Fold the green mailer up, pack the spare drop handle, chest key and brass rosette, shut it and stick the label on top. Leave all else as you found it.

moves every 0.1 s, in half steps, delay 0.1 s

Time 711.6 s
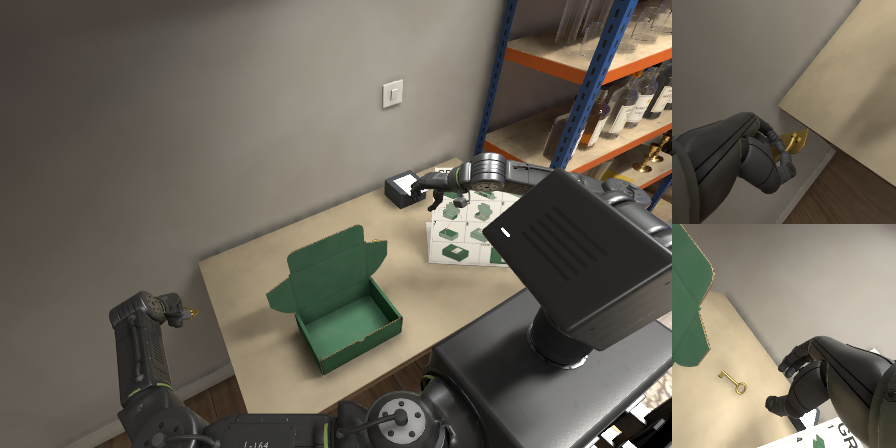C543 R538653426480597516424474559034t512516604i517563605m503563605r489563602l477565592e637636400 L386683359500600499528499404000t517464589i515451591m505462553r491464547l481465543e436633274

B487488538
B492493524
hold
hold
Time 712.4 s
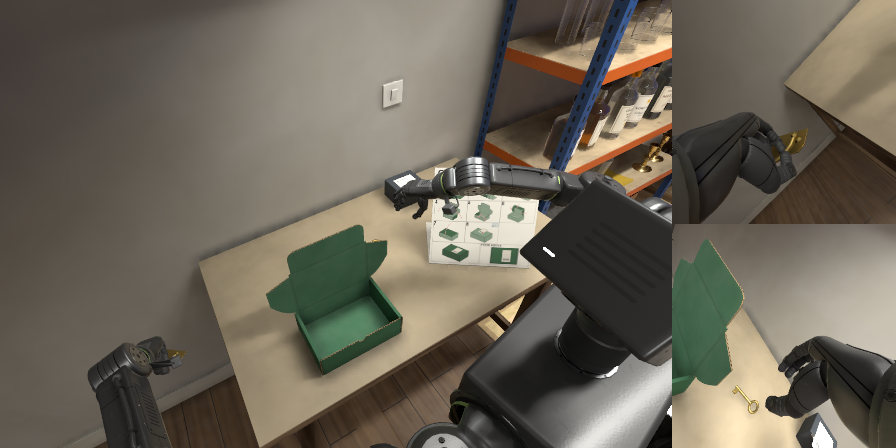C543 R530655423479597514418475551034t512516604i517563605m503563605r489563602l477565592e632636405 L388683340500600499536499407000t517464589i515451591m505462553r491464547l481465543e443633261

R460592555494494487500 L636486526500524500500
R457596556494494487500 L635486528501524498500
R458596554494494487500 L636486526501524498500
R458596553494496489500 L636486526501524498500
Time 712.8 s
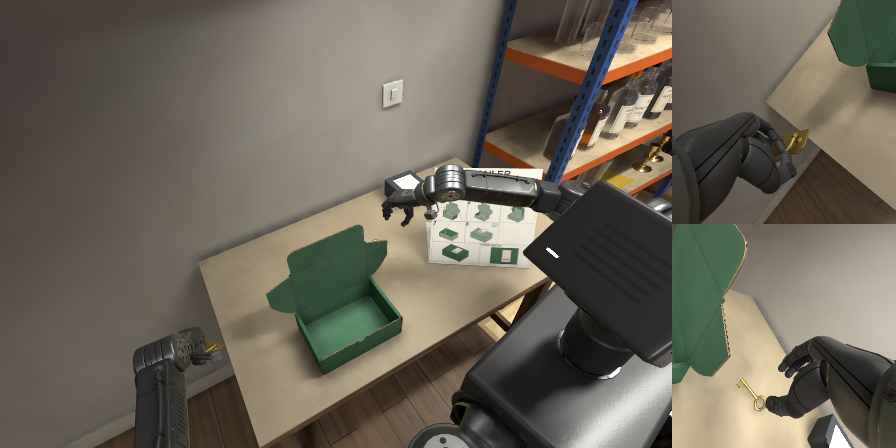C543 R524671432486599509415484549034t512516604i517563605m503563605r489563602l477565592e624642406 L410681344499600499523499403000t517464589i516451591m505462553r491464547l481465543e444632253

R460596553494496489500 L638486525501526498500e499496502
R460594555495496490500 L637488527501526498500
R459594557496496488500 L637488527501526498500
R457594556496496488500 L637488527501524498500
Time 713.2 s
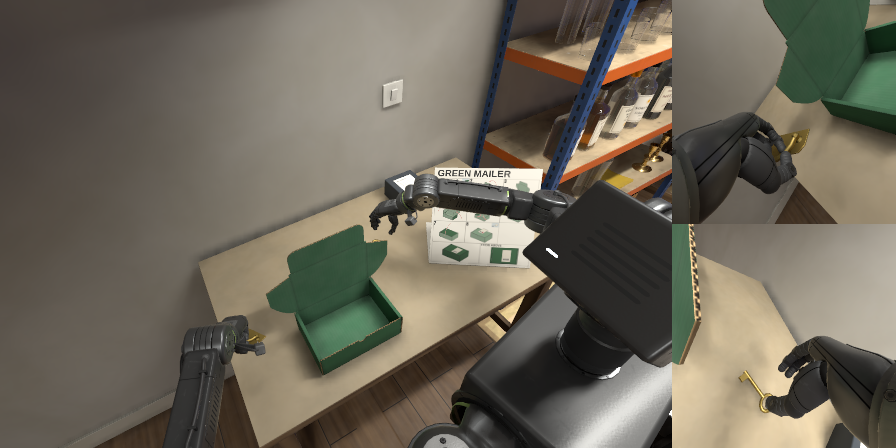C543 R515690442494600503412493547034t512516604i517563605m503563605r489563602l477565592e608650407 L436680349499600499507499400000t517464589i516451591m505462553r491464547l481465543e445631252

R459590551496496488500 L636486526499524497500
R474560535498496493500 L636486526501524498500
R489528517 L634488530501526498500t500489494i503514489
L632494542501526498500e492514576
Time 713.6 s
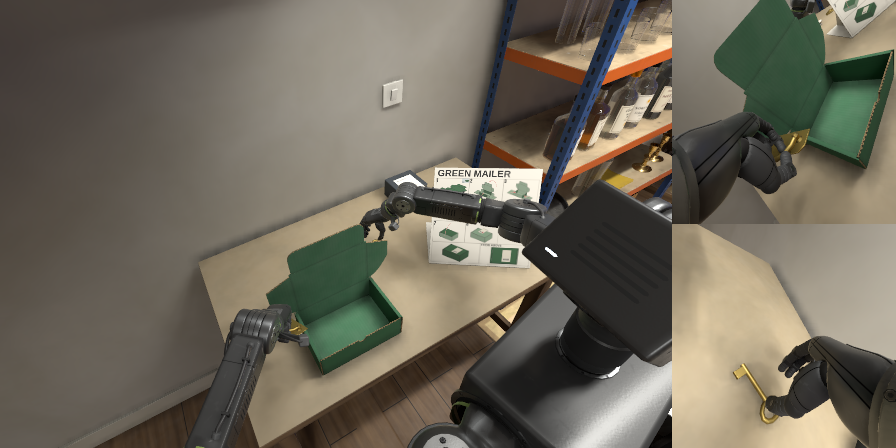C543 R509704450500600500411501545034t512516604i517563605m503563605r489563602l477565592e597653406 L457679353499600499494499400000t517464589i516451591m505462553r491464547l481465543e444632256

R503498499 L627502555500526500500e494516599
L616510572500526500500
L606516581500526500500
L602522586501526498500
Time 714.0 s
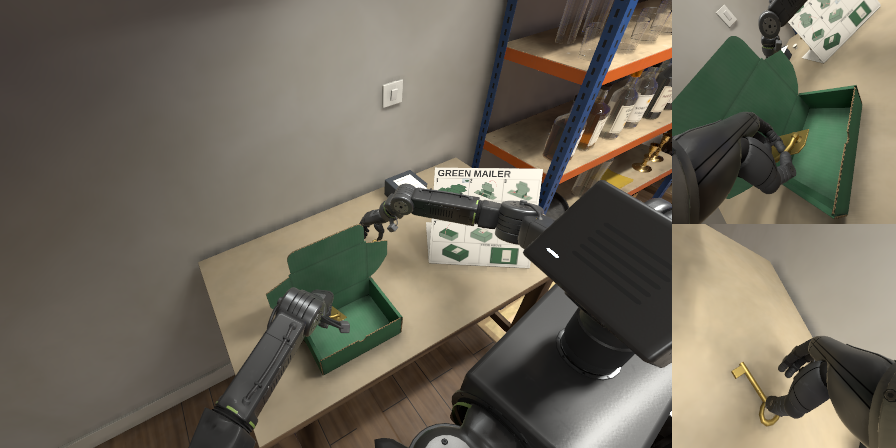C543 R509705451500600501410500544034t512516604i517563605m503563605r489563602l477565592e596653406 L479679362499600499479499402000t516464589i515451591m505462553r491464547l481465543e443635272

L596530584501526498500
L577556566503520499500
L552588543502512501500
L526614521502506501500e527562525
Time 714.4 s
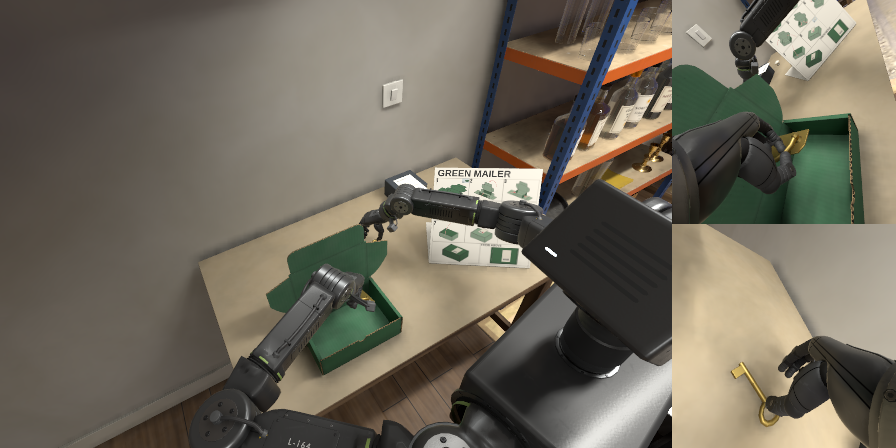C543 R509705451500600501410500544034t512516604i517563605m503563605r489563602l477565592e596653406 L495685377500600498464498407000t516464589i515451591m505462553r491464547l481465543e447640292

L510622506e522558509
L501600498
L500572496
L498548495
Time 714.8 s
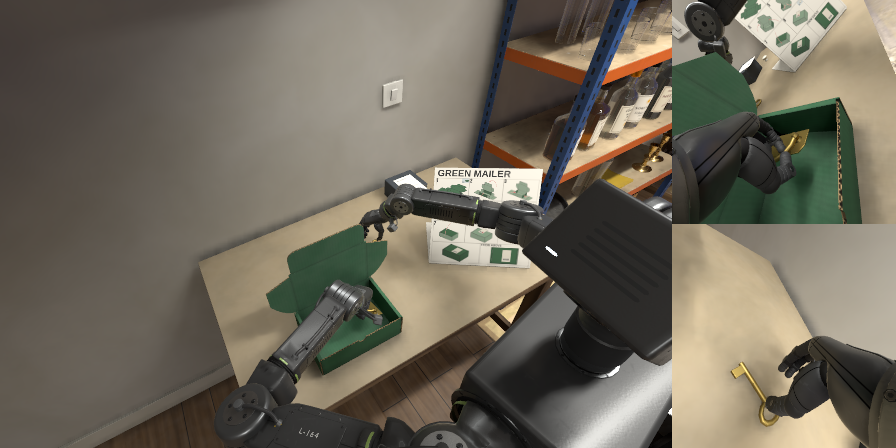C543 R509705451500600501410500544034t512516604i517563605m503563605r489563602l477565592e596653406 L499705380500600498462498408000t516464589i515451591m505462553r491464547l481465543e451650296

L499538497
L499536497
L501536498
L501536496t499489494
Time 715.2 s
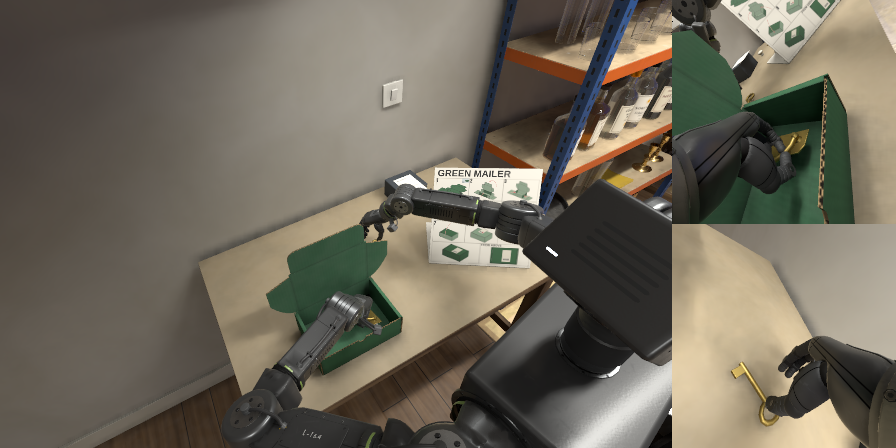C543 R509705451500600501410500544034t512516604i517563605m503563605r489563602l477565592e596653406 L498713380499600499462499408000t516464589i515451591m505462553r491464547l481465543e453654295

L501534498
L501522496
L501510498
L501500498
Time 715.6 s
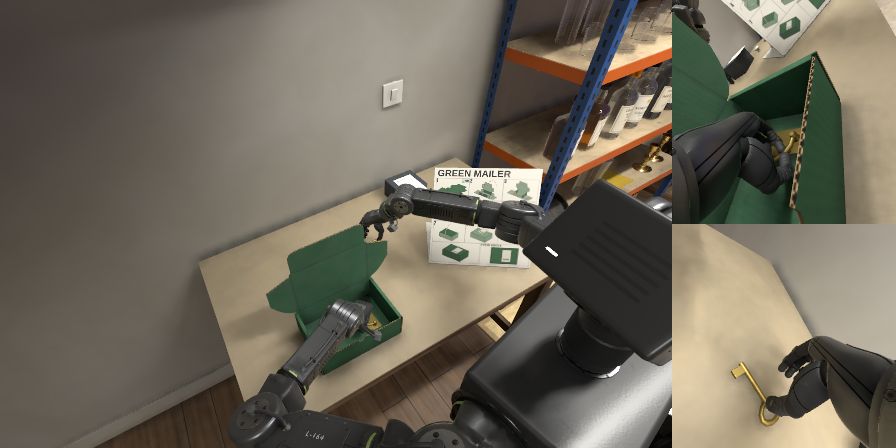C543 R509705451500600501410500544034t512516604i517563605m503563605r489563602l477565592e596653406 L499720379500600499462499408000t515464589i515451591m505462553r491464547l481465543e454657295

hold
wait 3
L499498497
hold
hold
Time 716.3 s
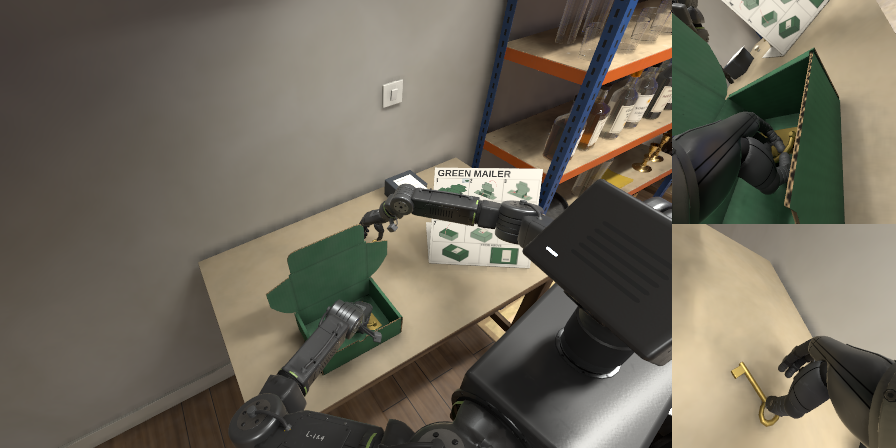C543 R509705451500600501410500544034t512516604i517563605m503563605r489563602l477565592e596653406 L498720379500600499462499408000t515464589i515451591m505462553r491464547l481465543e454657295

hold
Lt500494497i502508495
Lt501500500i500501500
Lt500501500i500499500
Lt500502500i500498500
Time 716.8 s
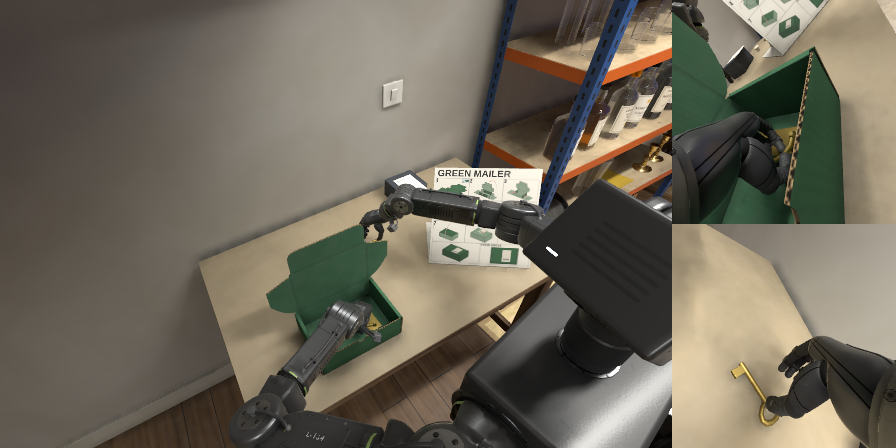C543 R509705451500600501410500544034t512516604i517563605m503563605r489563602l477565592e596653406 L498720379499600499462499408000t516465590i515450591m505462553r491464547l481465543e454657295

Lt499502500i499498500
Lt499503500i499497500
Lt499508501i499495500m500501504r500500502l500501503
Lm500500505r500501503
Lt500506500i499496500m500500505r500502506l501501505
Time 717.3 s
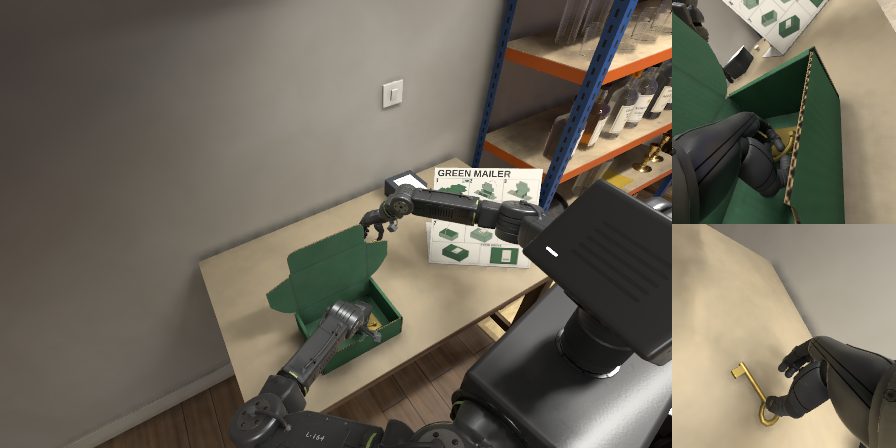C543 R509705451500600501410500544034t512516604i517563605m503563605r489563602l477565592e596653406 L498720379499600499462499408002t515469590i515446591m505463553r491464547l481465543e454657295

Lt500503500m500500505
L501480498t500502500m500500504r500500503l500500502
L501448498t500502500i500499501m500501504r500500502l500500501
L501410498t500504500i500499500l500500501
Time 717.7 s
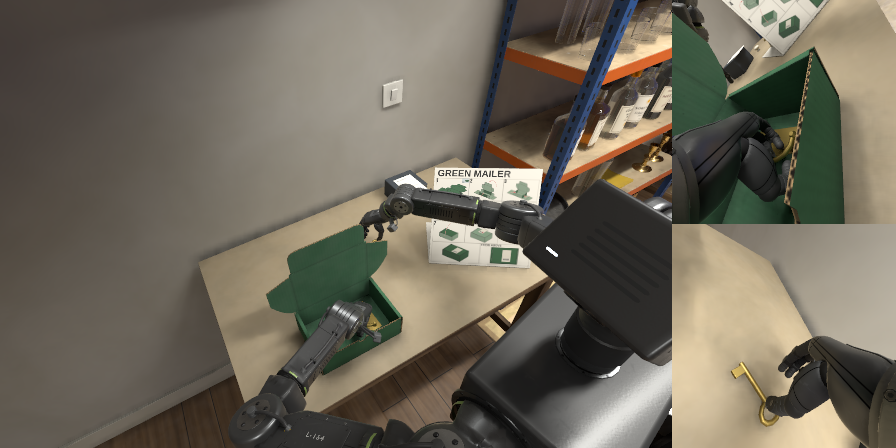C543 R509705451500600501410500544034t512516604i517563605m503563605r489563602l477565592e596653406 L498720379499600499462499408009t514475590i514443591m505463560r491466553l482466548e454657295

L503384499t500503500i500500501r500500502
L496376494t500504500i500499500l500500501e475442497
L482380485501498498500e473440486
Re493496502 L460400465503496497500
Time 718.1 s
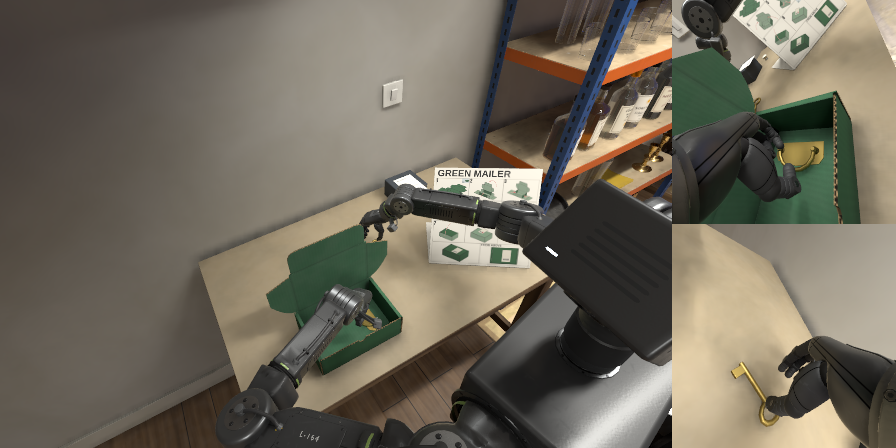C543 R509705451500600501410500544034t512516604i517563605m503563605r489563602l477565592e596653406 L498700379499600500462499407014t514479590i514442592m505464562r491466555l482466549e449646294

L432432444505492498500l501500501
L411458425507490498500
L399472416508490497500
L396476413508490497500l500501500
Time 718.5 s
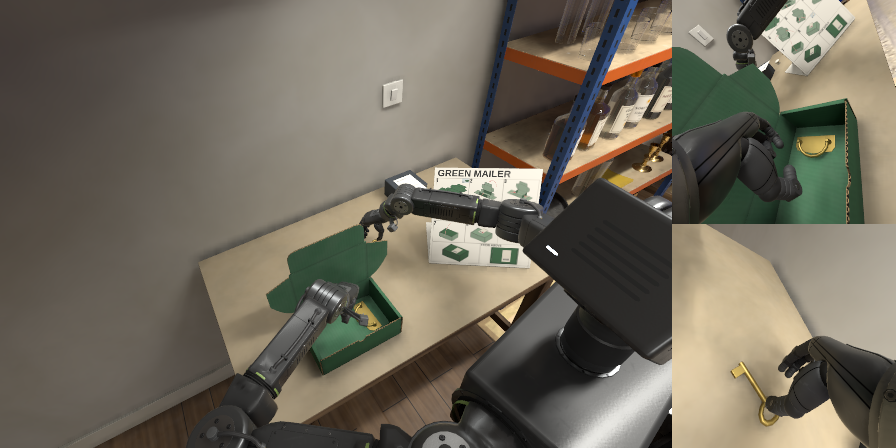C543 R509705451500600501410500544034t512516604i517563605m503563605r489563602l477565592e596652406 L488689372500600503466503406015t514480590i514441592m505464562r491466555l482467550e445641282

L394476414508490497500
L396476415507490498500
L396474415507490498500
L397474416507488498500
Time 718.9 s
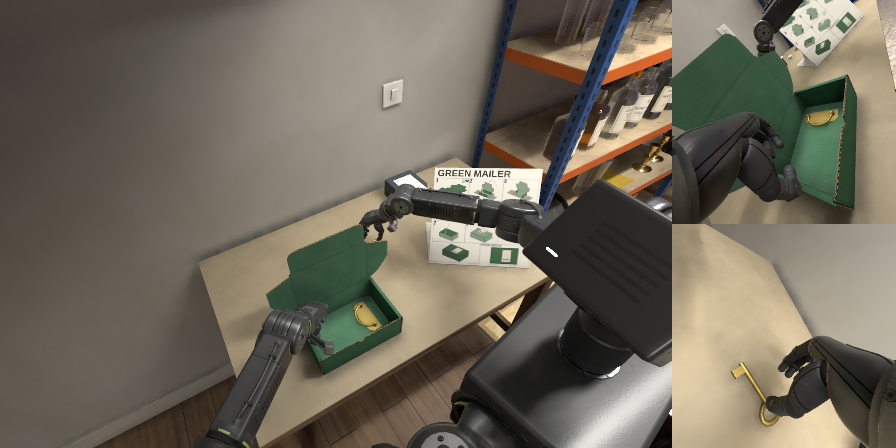C543 R509705451500600501410500544034t512516604i517563605m503563605r489563602l477565592e596652406 L470685357502600508471508405015t514480590i514441592m505464562r491466555l482467550e444636259

L397476416507488498500
L415480431505490498500
L450486457
hold
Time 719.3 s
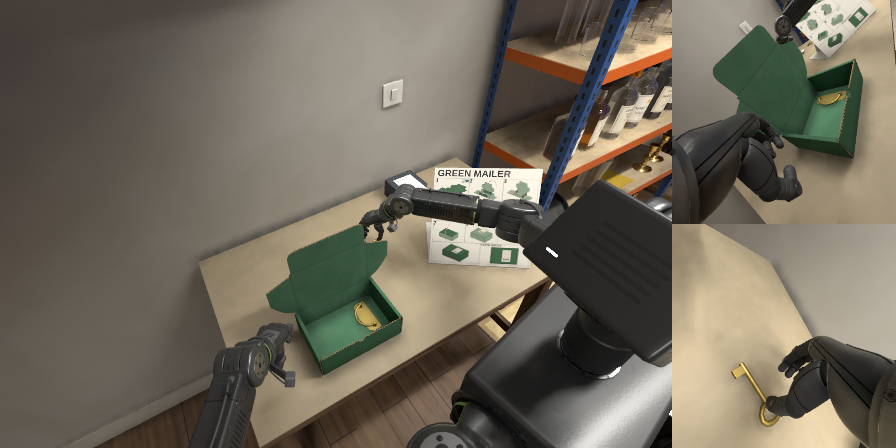C543 R509705451500600501410500544034t512516604i517563605m503563605r489563602l477565592e596652406 L452682343502599513478513403015t514480590i514441592m505464562r491466555l482467550e448630242

hold
hold
hold
hold
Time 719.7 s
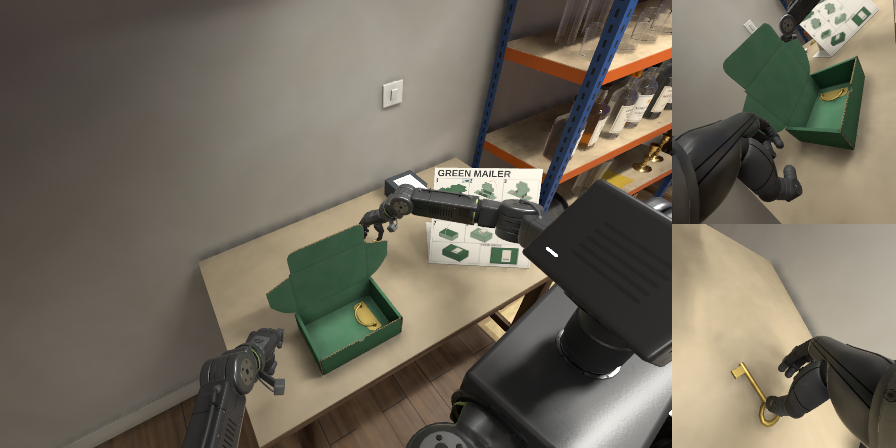C543 R509705451500600501410500544034t512516604i517563605m503563605r489563602l477565592e596652406 L449681341503599513479513403015t514480590i514441592m505464562r491466555l482467550e449630240

hold
hold
L504496501
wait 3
Ri500501500
Rt500497500i500504501m500497498
Rt500489501i498513502m500485489r501490496l501495500
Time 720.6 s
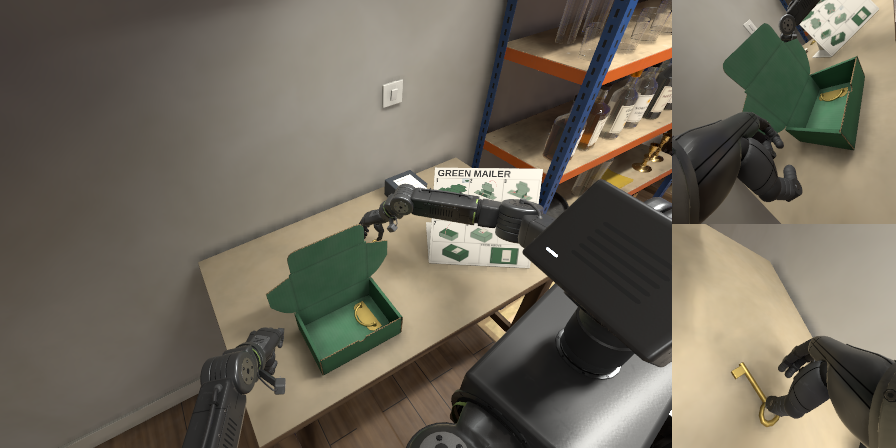C543 R509705451500600501410500544035t512516604i517563605m503563605r489563602l477565592e596652406 L449681341503599513479513403015t514480590i514441592m505464562r491466555l482467550e449630240

Rt501480501i497518501m501475473r502473479l503479493
Rt501478499i496521498m502479465r502471463l506467475
Rt500484498m501488472r502483463l504473461
Rt500492498r501495476l502489468
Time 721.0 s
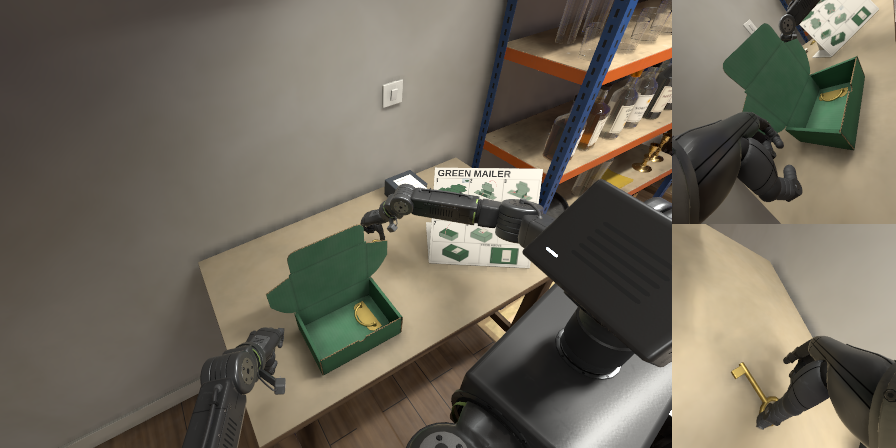C543 R509705451500600501410500544053t513495605i514585605m505538574r491534574l481537577e596652406 L449681341503599513479513403015t514480590i514441592m505464562r491466555l482467550e449630240

Rt500496499m500498494l500500484
Rm500500496r500500498l500500496
Rt500501500i499500500r500500496l500500497
R502500501t500504501i500495501m500501498
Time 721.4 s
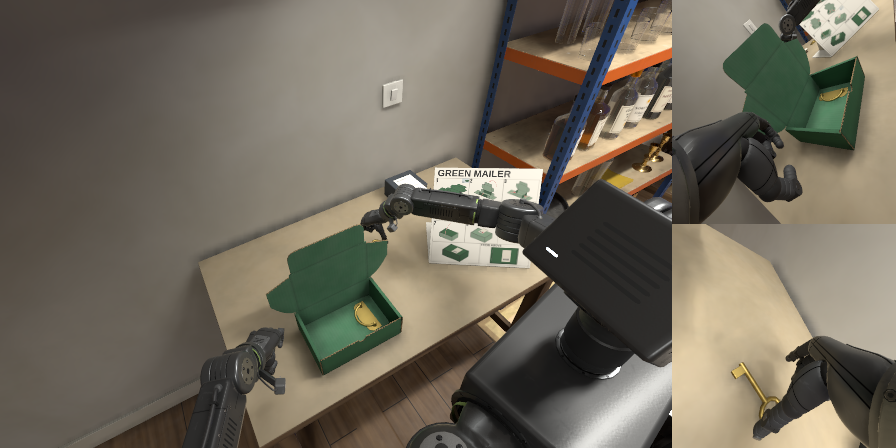C543 R509705451500600501410500544059t513490603i513587605m505536564r492533559l482532553e596652406 L449681341503599513479513403015t514480590i514441592m505464562r491466555l482467550e449630240

R502504501500502500500t500501501i500498501
R504506501t500505501i500498500
R504506501500504500500i500498500
R504506501t500506501i500495501m500500499
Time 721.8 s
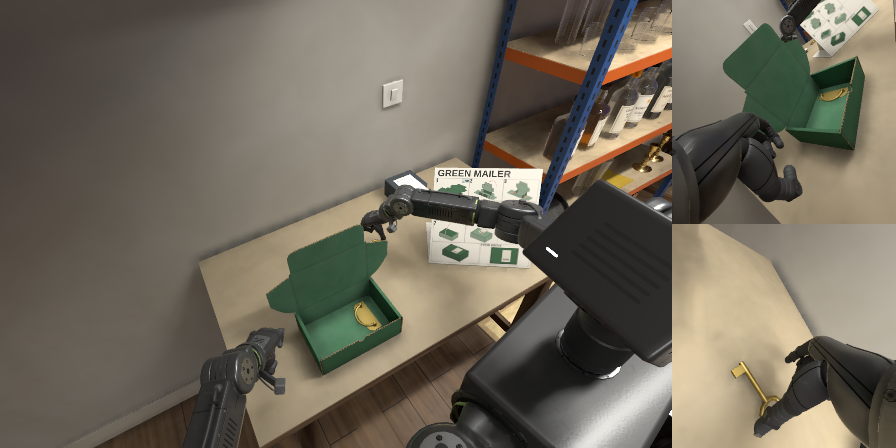C543 R509706451501600501411500545053t513494604i513583605m505537563r492533555l482533550e595653406 L449681341503599513479513403015t514480590i514441592m505464562r491466555l482467550e449630240

R504508501t500499500i500498500
R504508501500502500500t500501500i500497497
R504508501t500501499i500497494
R502506501500502500500i500497494m500500501
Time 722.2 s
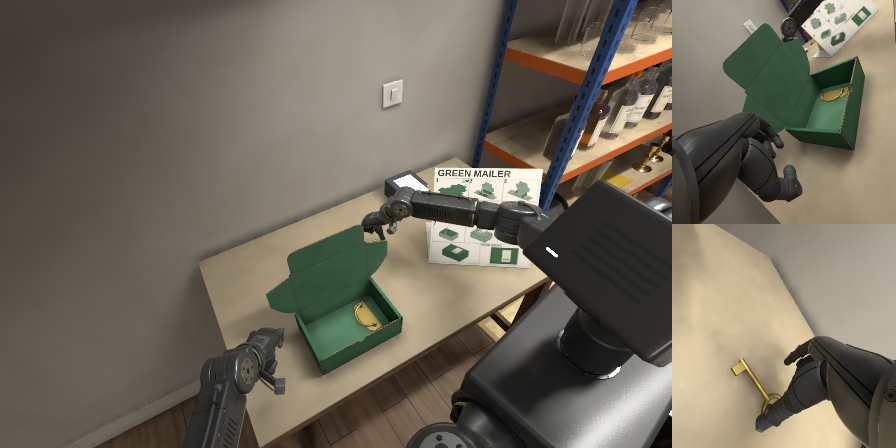C543 R509708452501600501412500547049t513496605i513579604m505537562r492533555l482533550e595653405 L449681341503599513479513403015t514480590i514441592m505464562r491466555l482467550e449630240

R502506501500502500500t500503496i500497494
R504506501499504502500t500505494i500497496
R504506501t500504494i500495494
R504506501t500504494
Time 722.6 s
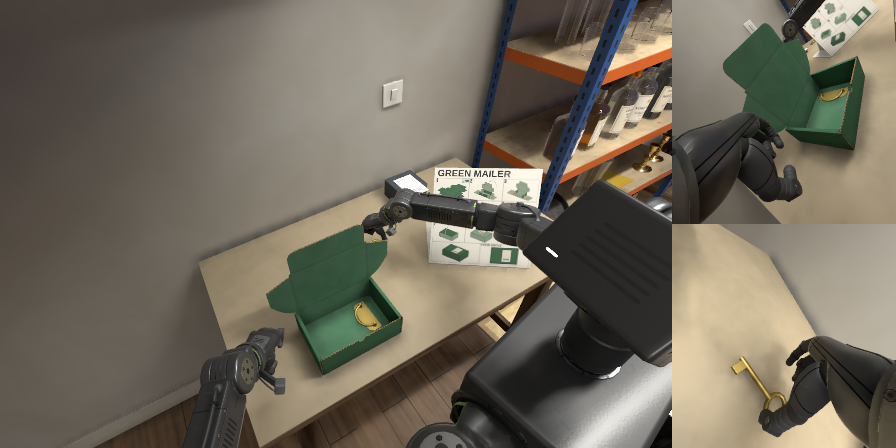C543 R509709452500600500412500548041t513502601i513574597m505537563r492533555l482533550e595654405 L449681341503599513479513403015t514480590i514441592m505464562r491466555l482467550e449630240

R504506501500502500500t500505493i500496495
R504508501t500505494
R504508501500504500500t499504495i500496498
R504508501t500504497
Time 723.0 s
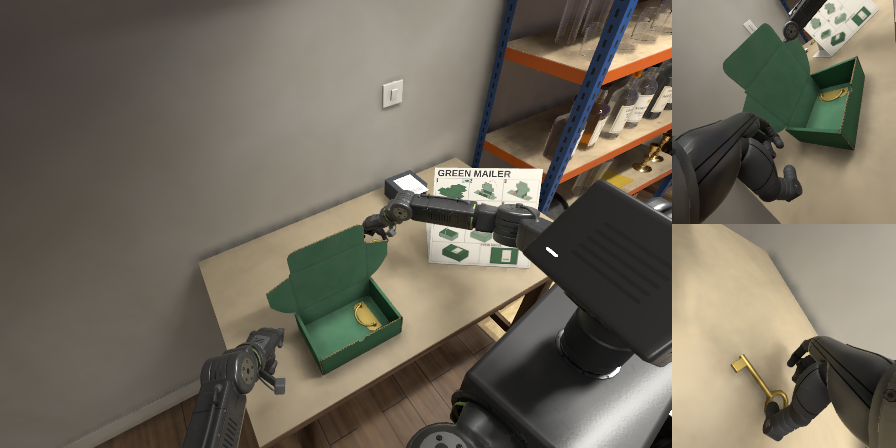C543 R510711452500600500413500549033t513507593i513569592m505537563r492533555l482533550e594655405 L449681341503599513479513403015t514480590i514441592m505464562r491466555l482467550e449630240

R504506501t500502499i500499500
R504506501500502500500t500505499i500496499m500500498r500501499l501500499
R504506500500502500500i500495500m501500500r500501500l501500500
R503508499500504500500t501505499
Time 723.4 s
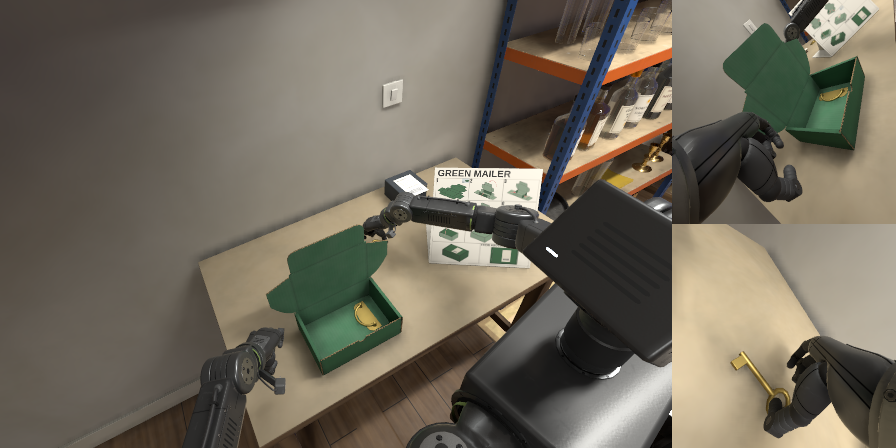C543 R510713453500600500414500550027t513511591i513566591m505537562r492534555l482533550e594655404 L449681341503599513479513403015t514480590i514441592m505464562r491466555l482467550e449630240

R502510501t501504500i501497501m500500501r500500501
R502518501i500498500
R503528499t500502500i500499500
R503534499t500498500i500499500
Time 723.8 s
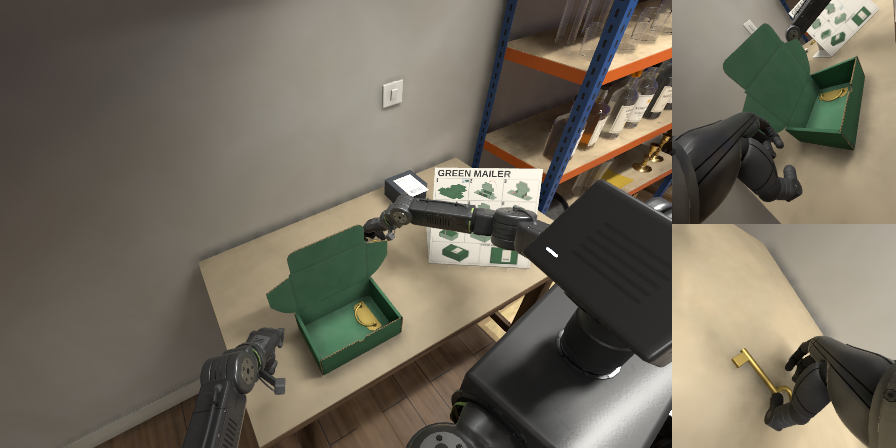C543 R510716453500600500414500552020t514516591i514561591m505537563r492534556l483533550e593656404 L449681341503599513479513403015t514480590i514441592m505464562r491466555l482467550e449630240

R503536499t500501499i501496499m500500499r500500499l500500499
R503524499t500500499i500499500m500500499r500500499l499500500
Rt500504499i500497499l500500499
Rt500501501i499502501m500500501r500500501l500500501
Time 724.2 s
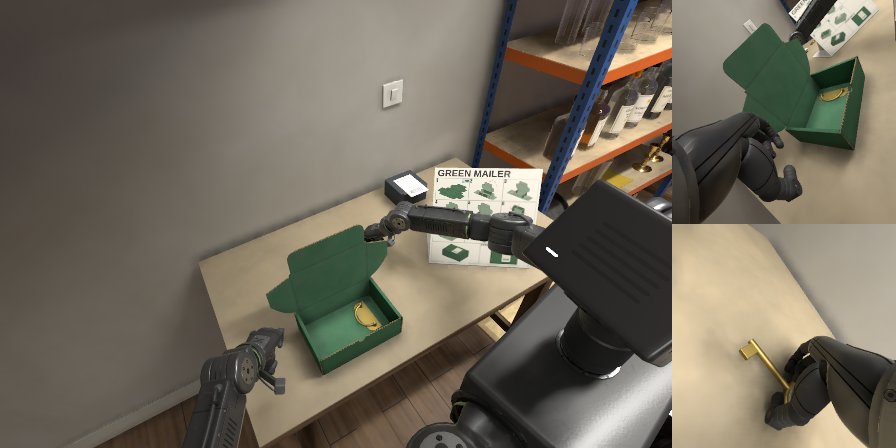C543 R510722453500600500414500552019t514516590i514559591m505537562r492534555l482533550e591659402 L449681341503599513479513403015t514480590i514441592m505464562r491466555l482467550e449630240

Rt500502501i500498501m500500501r500500501
Rt500504501i500496501
Rt501505500
Ri501495501
Rt501503500i501495501
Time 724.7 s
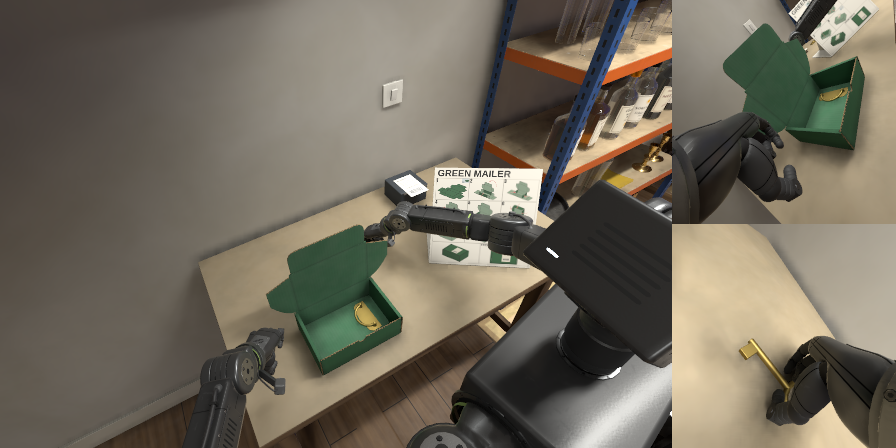C543 R510722453500600500414500552013t514521591i514556591m505537563r492534556l482533551e591659402 L449681341503599513479513403015t514480590i514441592m505464562r491466555l482467550e449630240

Rt500503500
Ri500495500
Rt500503500i500495500
Rt500503500i500495500
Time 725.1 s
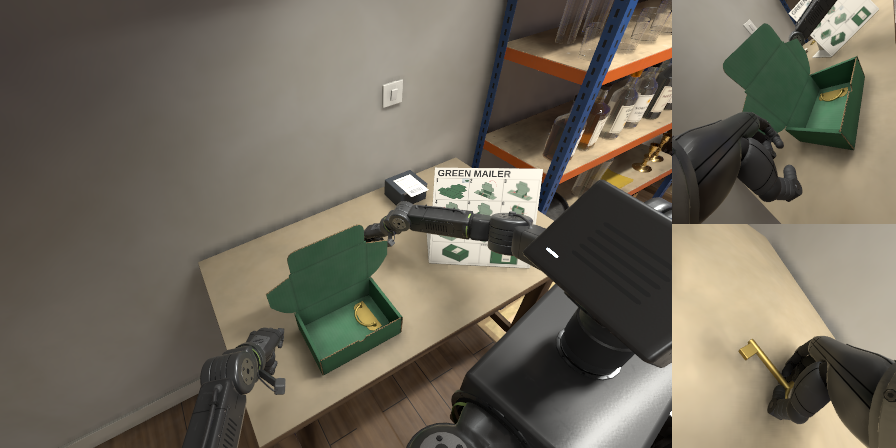C543 R510722453500600500414500552007t515524591i515551592m505537563r492534556l482533551e591659402 L449681341503599513479513403015t514480590i514441592m505464562r491466555l482467550e449630240

Rt500503500i501495501
Rt500503500i501495500
Rt500504500i500499500
R503500497t500502499i500499499m500500499r500500499l500500499
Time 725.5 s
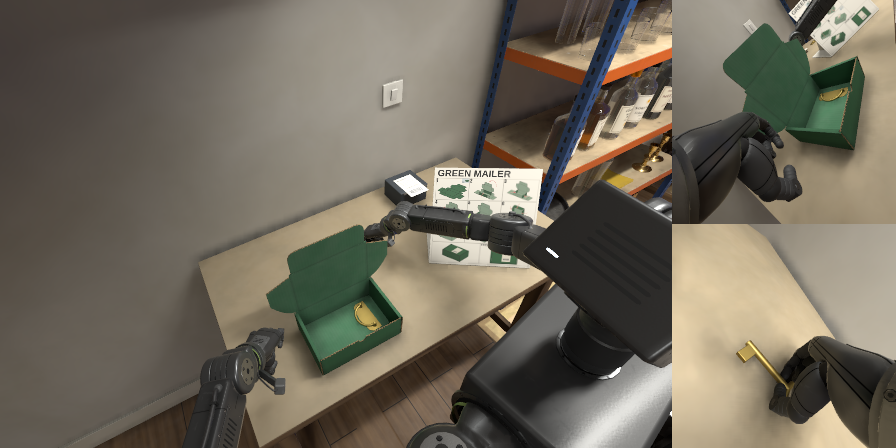C543 R510722453500600500414500552001t515527591i516545592m505537563r492534556l482533551e591659402 L449681341503599513479513403015t514480590i514441592m505464562r491466555l482467550e449630240

Rt500505497i500496497m500500498r500500498l500500498
Rt501507495i501492495m500500497r500500497l501500498
Rt501507496l501500498
Rt501508497i502492497m500500497r500500498l501500498
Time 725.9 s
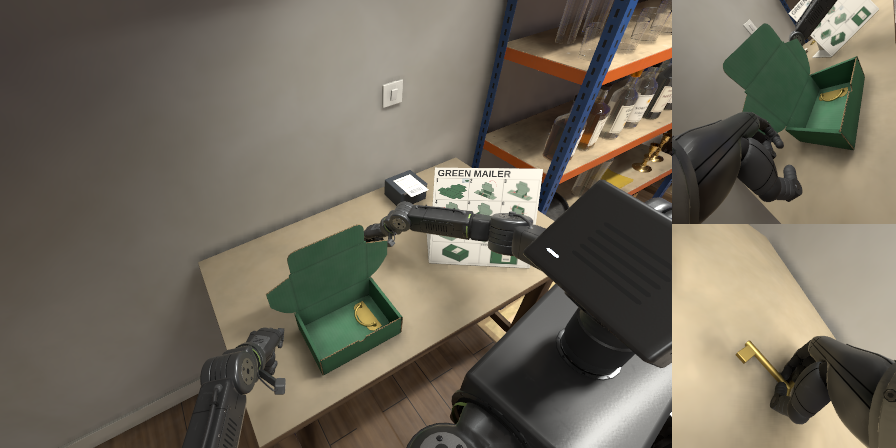C543 R510722453500600500414500552000t515529590i516545591m505537561r492534554l482533549e591659402 L449681341503599513479513403015t514480590i514441592m505464562r491466555l482467550e449630240

Rr500500498
Rm500500497r500500498l500500498
Ri497493496r500500498l500500498
hold
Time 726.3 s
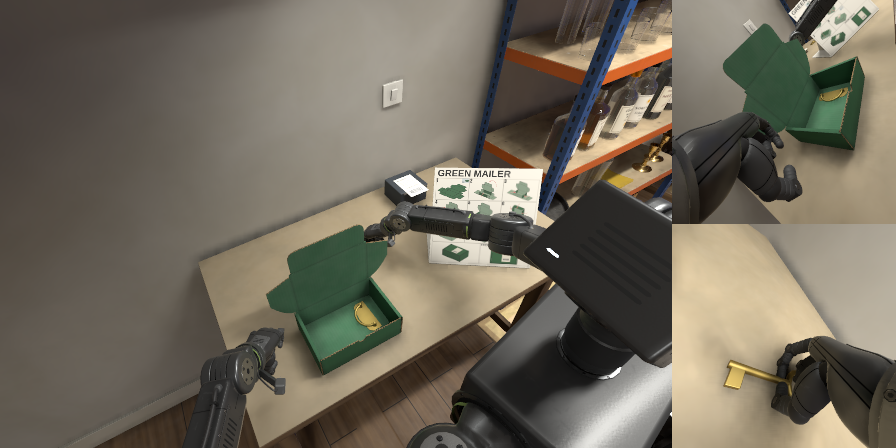C543 R510722453500600500414500552000t514529590i521543591m505537558r492534552l483533547e591659402 L449681341503599513479513403015t514480590i514441592m505464562r491466555l482467550e449630240

Rt503507497m500500498r500500498l500501498
hold
R503492499
R503484499t504508496i497493495m500500498r500501498l500501499
R501478498
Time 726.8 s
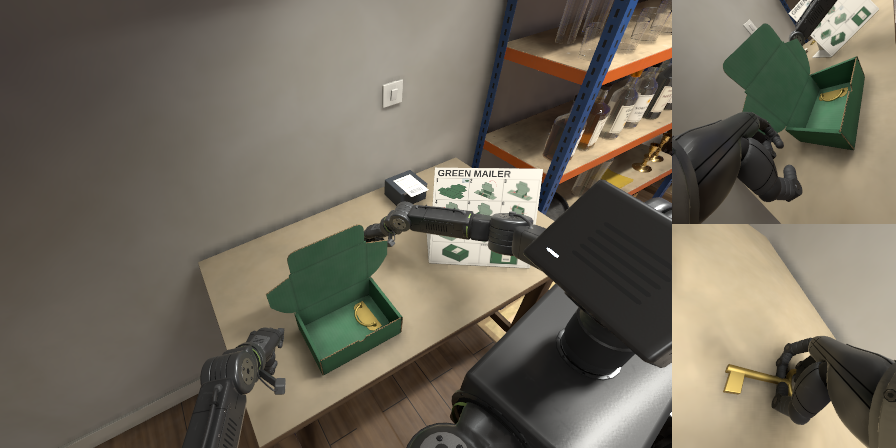C543 R510722453500600500414500552000t513529590i521543591m505537555r492534549l482534544e591659402 L449681341503599513479513403015t514480590i514441592m505464562r491466555l482467550e449630240

R501472498
R501460498i501494496m500501499r499501499l500501499
R503446499
R503432499
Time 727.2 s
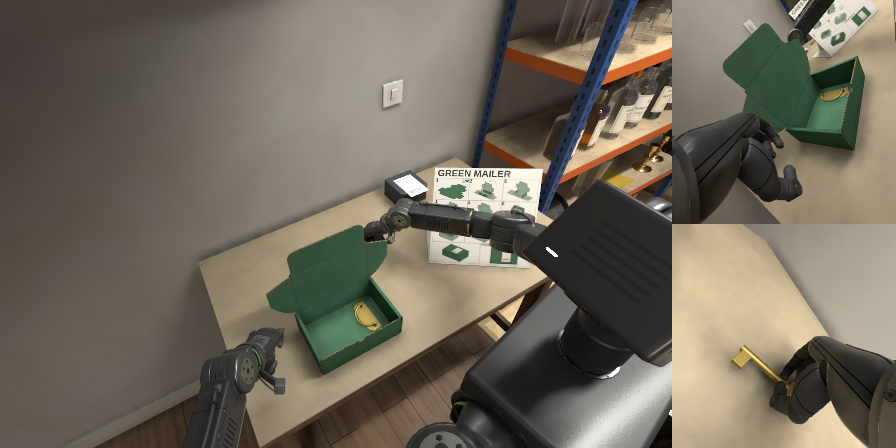C543 R510718453500600500415500552000t516529590i516544591m505537553r492535548l482535543e592658403 L449681341503599513479513403015t514480590i514441592m505464562r491466555l482467550e449630240

R503426499
R501422498e511468515
R503422499
R501420498
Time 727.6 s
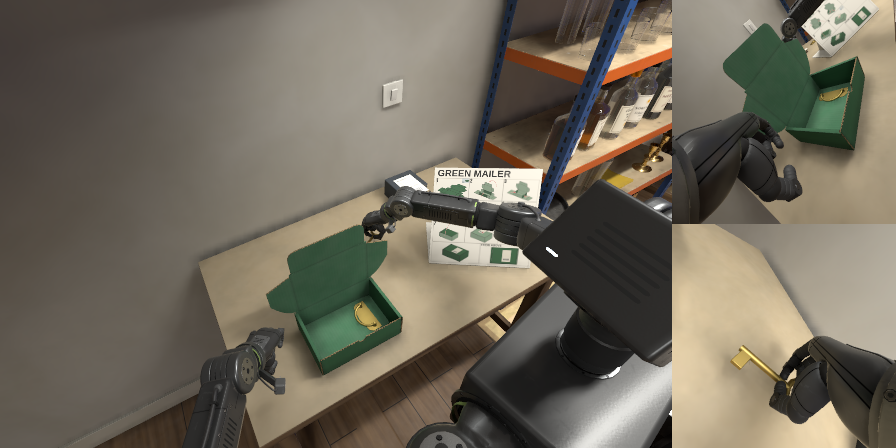C543 R510706453500600500415500552000t516529590i516544592m505538553r491535547l482535543e595653405 L449681341503599513479513403015t514480590i514441592m505464562r491466555l482467550e449630240

R503424499
R503446499
hold
R503490499
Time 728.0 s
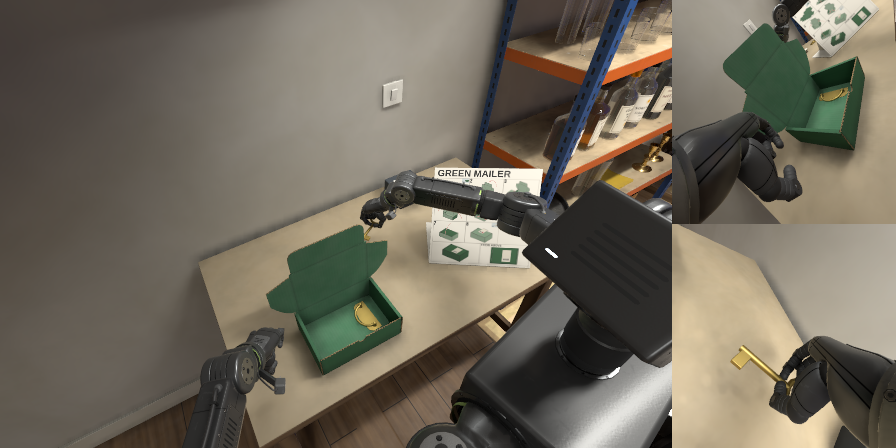C543 R510693453500600500415500552000t516529590i516544592m505538553r491535547l482535543e597648408 L449681341503599513479513403015t514480590i514441592m505464562r491466555l482467550e449630240

hold
hold
R537488471500496500500
R571480444500490500500
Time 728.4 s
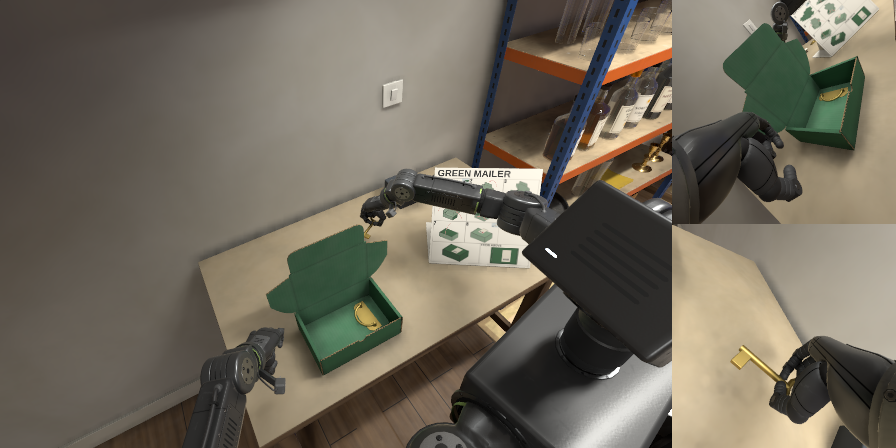C543 R510693453500600500414500552000t516529590i516544592m505538553r491535547l482535543e597648408 L449681341503599513479513403015t514480590i514441592m505464562r491466555l482467550e449630240

R596474423500488500500
R603472415497486501500t501507497i501493495r500501500
R598474411498486499500
R589476403498484499500e607474479
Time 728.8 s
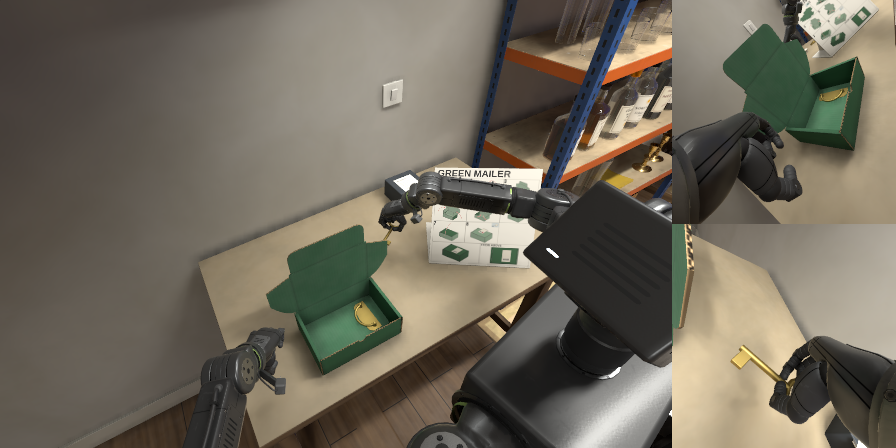C543 R526689441500600501411499546000t516529590i516544591m505538553r491535547l482535543e615647407 L450681341503599513479513403015t514480590i514441592m505464562r491466555l482467550e449630240

R571478394498476499500e590470479
R553478383496468499500
R534480374496462499500
R516482369496460499500
